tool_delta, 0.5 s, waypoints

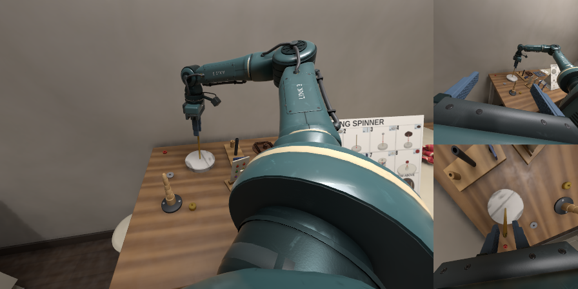R -79 302 539, 0 100 0, -14 0 -99, 28. L -422 70 -19, 33 14 93, 94 3 -34, 110. Base. Head -55 35. Camera 1337, 0 57 82, 100 0 0

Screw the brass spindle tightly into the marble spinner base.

R500499501500500387500 L500500500 B500500500 E501500
